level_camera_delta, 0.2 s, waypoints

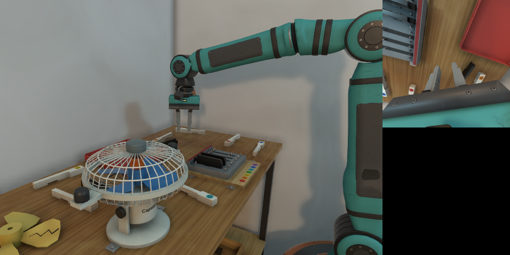R -22 262 949, 0 100 -1, -100 0 -1, 28. Camera 373, 1 27 96, 100 -2 0

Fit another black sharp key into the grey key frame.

R466509548501542499500
